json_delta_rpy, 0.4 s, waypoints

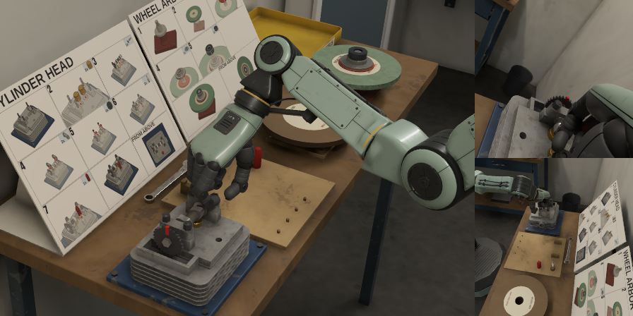R 621 141 112, -1 7 -100, 3 100 7, 4, tips 25 40 128, 25 73 130, 8 52 90, -13 48 80. Camera -162 905 918, 59 -60 -55, -69 -72 5

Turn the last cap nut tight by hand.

{"arm": {"position": {"x": 23.4, "y": 16.2, "z": 1.7}, "rotation": {"roll": -0.3, "pitch": -0.4, "yaw": -0.5}, "grip": 0.04, "thumb": {"thumb_x": -2.6, "thumb_y": -1.0, "thumb_z": 0.0}, "index": {"index_x": -1.2, "index_y": -0.7, "index_z": -0.2}, "middle": {"middle_x": 0.0, "middle_y": 0.0, "middle_z": 0.1}, "ring": {"ring_x": 0.0, "ring_y": 0.0, "ring_z": 0.1}}}
